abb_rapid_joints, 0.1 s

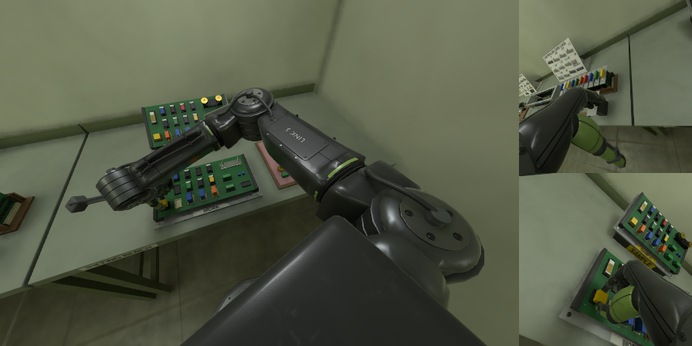R joints 90 7 -102 96 55 -89 110, 480 39 49, -3 1 -100, 96 -29 -3, 9, tips 15 30 124, 15 62 125, 7 45 63, -10 43 56, -22 42 51. L joints 67 73 -33 116 71 -100 43, 438 381 262, -1 -1 -100, -98 -20 1, 96, tips 15 12 123, 21 -106 124, 4 -106 125, -13 -107 122, -28 -104 102. Torso joints 369. Base. Head -36 51. Camera 84 -42 520, 51 -38 -77, -59 -80 0
T_ROB_R: MoveAbsJ [89.9,6.7,-102.1,96.0,55.1,-89.0,110.2], vmax, fine, tool0;
T_ROB_R: g_MoveTo 8.5;
T_ROB_R: Set_thumb [15.2,29.7,124.1];
T_ROB_R: Set_index [15.5,61.8,125.0];
T_ROB_R: Set_middle [6.6,44.6,62.6];
T_ROB_R: Set_ring [-10.4,42.6,55.8];
T_ROB_R: Set_little [-22.1,41.9,51.2];
T_ROB_L: MoveAbsJ [67.1,72.9,-32.6,115.7,70.9,-99.6,42.6], vmax, fine, tool0;
T_ROB_L: g_MoveTo 96.0;
T_ROB_L: Set_thumb [15.0,12.0,123.1];
T_ROB_L: Set_index [21.1,-105.6,124.2];
T_ROB_L: Set_middle [4.0,-106.2,125.3];
T_ROB_L: Set_ring [-12.5,-106.9,121.5];
T_ROB_L: Set_little [-28.1,-104.4,102.2];
Set_torso [369.0];
Set_base [0.0,0.0,0.0];
Set_head [-36.5,50.7];

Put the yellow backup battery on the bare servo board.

T_ROB_R: MoveAbsJ [89.7,6.7,-102.2,96.0,54.7,-88.9,110.5], vmax, fine, tool0;
T_ROB_R: g_MoveTo 0.0;
T_ROB_R: Set_thumb [15.9,41.0,121.1];
T_ROB_R: Set_index [17.3,51.8,121.7];
T_ROB_R: Set_middle [6.6,44.7,62.6];
T_ROB_R: Set_ring [-10.6,42.8,55.4];
T_ROB_R: Set_little [-21.5,41.1,51.1];
T_ROB_L: MoveAbsJ [67.1,73.0,-32.6,115.7,71.0,-99.5,42.5], vmax, fine, tool0;
Set_base [-0.2,-0.1,0.0];
